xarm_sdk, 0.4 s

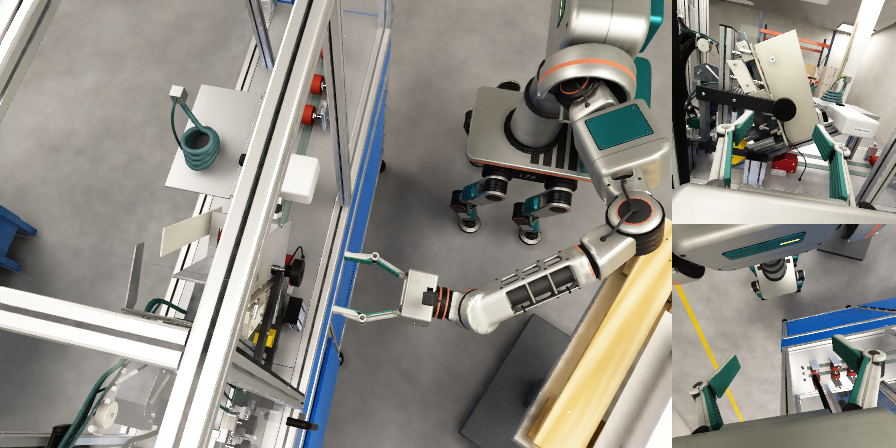R 343 7 1403, 0 0 -100, 0 100 0, 144. L 494 837 1202, 100 0 0, 0 -100 -1, 100. Camera 399 1112 2294, 12 -34 -93, -97 -22 -5
right.set_servo_cartesian([342.7, 6.9, 1403.4, 179.8, -0.1, 179.9])
right.set_gripper_position(849)
left.set_servo_cartesian([494.2, 837.3, 1202.0, -61.9, -89.5, -118.0])
left.set_gripper_position(588)

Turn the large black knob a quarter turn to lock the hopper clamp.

right.set_servo_cartesian([342.9, 7.1, 1403.4, 179.8, 0.0, 179.9])
right.set_gripper_position(850)
left.set_servo_cartesian([458.5, 837.2, 1201.7, -63.1, -89.6, -117.2])
